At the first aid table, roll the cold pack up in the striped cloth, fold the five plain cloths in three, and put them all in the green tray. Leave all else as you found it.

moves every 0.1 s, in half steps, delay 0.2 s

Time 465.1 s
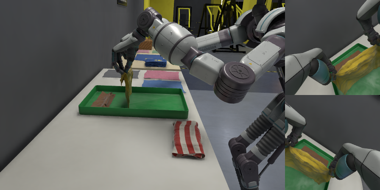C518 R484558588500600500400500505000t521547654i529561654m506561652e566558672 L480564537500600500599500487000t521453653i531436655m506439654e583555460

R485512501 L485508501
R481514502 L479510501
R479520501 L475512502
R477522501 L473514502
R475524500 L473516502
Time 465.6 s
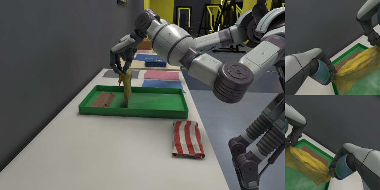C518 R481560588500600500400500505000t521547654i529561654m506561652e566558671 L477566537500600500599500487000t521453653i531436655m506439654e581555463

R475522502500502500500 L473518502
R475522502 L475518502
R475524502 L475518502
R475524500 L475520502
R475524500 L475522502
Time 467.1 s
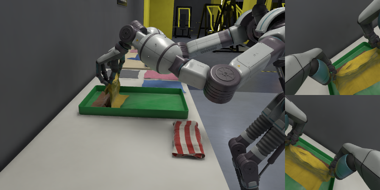C518 R466575589500600500400500506000t521547654i529561654m506561652e566560667 L461578538500600500599500487000t521453653i531436655m506439654e576559471

hold
hold
hold
hold
hold
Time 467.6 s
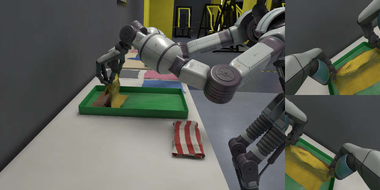C518 R466576589500600500400500506000t521547654i529561654m506561652e566560667 L461579538500600500599500487000t521453653i531436655m506439654e576559471

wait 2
R494504501 L492504500
R485508501 L485508501
R479514501 L477514503
R475518502 L473518502
R477520503 L475520502e489496514
R483522502 L481522502500500500500
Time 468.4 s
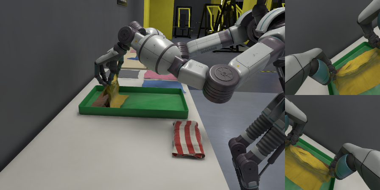C518 R462578589500600500400500506000t521547654i529561654m506561652e565560666 L457581539500600500599500487000t521453653i531436655m506439654e575560474

R489520502 L490520500
R498520500500498502500 L498522502
R511514498501498504500 L509518498499500504500
R523514497501500506500 L521518497501500506500
R529514498500500508500 L530518497501500506500
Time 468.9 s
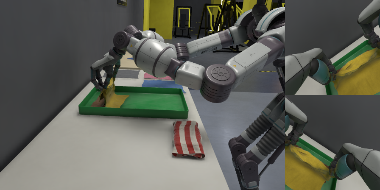C518 R460583590500600500400500505000t521547654i529561654m506561652e566562665 L454586539500600500599500487000t521453653i531436655m506439654e575561475

R531516497501500506500 L530518497501500506500
R530516497501500506500 L527520498501500504500
R525518498 L525522498501500504500
R525522498499500504500 L525524498501500504500
R526522496499500504500e512518517 L523524497501500504500
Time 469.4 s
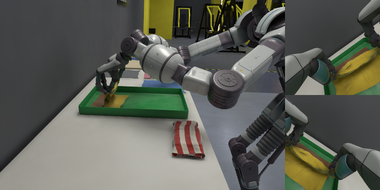C518 R467587589493600501400493505000t521547654i529561654m506561652e571569670 L461591538495600500599505487000t521453653i531436655m506439654e582565469

R528524496501500504500 L524524495501500504500
R525520498501500504500 L523522497501500506500
R525520498501500506500 L523522497501500506500
R526522496m500498499 L523524497501500504500
R528524496501500504500 L523524497501500504500
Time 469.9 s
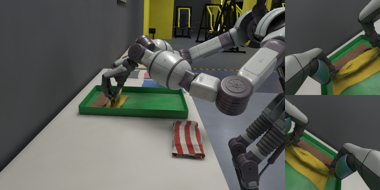C518 R473592588489599501401489505000t521547654i529561654m506561652e574574674 L467597537489599501599511487000t521453653i531436655m506439654e589569463

R525520498501500506500 L521522497501500506500e527506480
R525522498501500506500 L523524497501500506500
R523522497499500506500 L521522497501500504500
R521522497 L521524499502500502500
R517522498 L515518497
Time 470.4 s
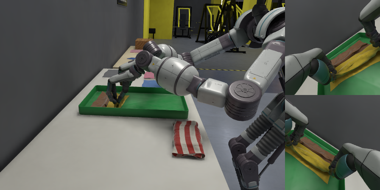C518 R480598587483599501402483505000t521546654i529561654m506560652e579580677 L474603537484599502598516487000t521453653i531436655m506438654e595572459

R511514498 L511514498
R506512499 L506510499
R504506501
R502504500
hold
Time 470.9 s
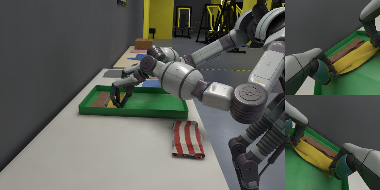C518 R483602587483599501402483505000t521546654i529561654m506560652e581583678 L476607536484599502598517488000t521453653i531436655m506438654e598573457

hold
R496502501
R494506501500500498500 L498502500498500498500
R490508500501502496500 L496502499499500496500
R485512501501502494500e491490494 L494502501499500494500
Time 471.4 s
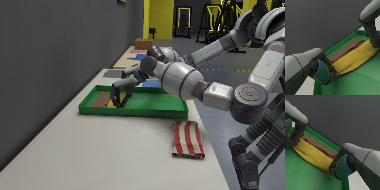C518 R482602587483599501402483505000t521546654i529561654m506560652e581583678 L476607536484599502598516488000t521453653i531436655m506438654e598573458

R484512500499500494500 L492502500
R484512500499500494500 L492502500499500496500
R488508499499500496500 L494502501499500496500
R490506500 L496500499499502496500
R496504501500500498500
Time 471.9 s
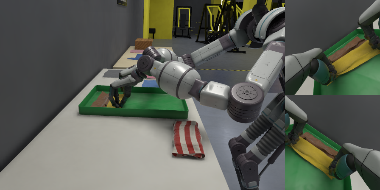C518 R479605587489599501401489506000t521546654i529561654m506560652e579581675 L474607536488599501599512488000t521453653i531436655m506438654e595573460

hold
hold
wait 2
R498498500t502513495i501499499m500503500 L500498500t501489496i498508497m500499499
R498496500t501500498i501509501m500513502 L500496500t501502499i499494500m500489500
R500496500t501490500i501518501m500514502 Lt500511500i499485499m500483501
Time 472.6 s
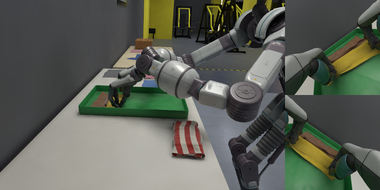C518 R478606587489599501401489506000t521546654i529561654m506561652e579581675 L474607536489599501599511487000t521453653i531436655m506438654e595572460

R502496500t501487501i500518500m500515502 L500496500t501513501i500483500m500485501
R500496500i500513499m500509501 Lt500510501i500487500m500490501
R500496500t500496500i500505499 L500496502i500495500m500496500
R500498500m500502500 L500496500
Li500501500
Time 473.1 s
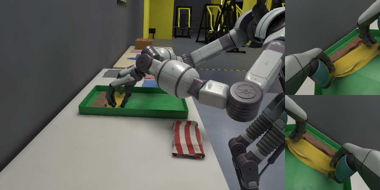C518 R478605587489599501401489506024t521536654i530580655m506579655e578580675 L474606536489599501599511487024t521464653i530419655m506420655e595572460

hold
Ri500499500
hold
R500498500
R502492500 L502494502t500499500
R506486501 L505486503500500498500
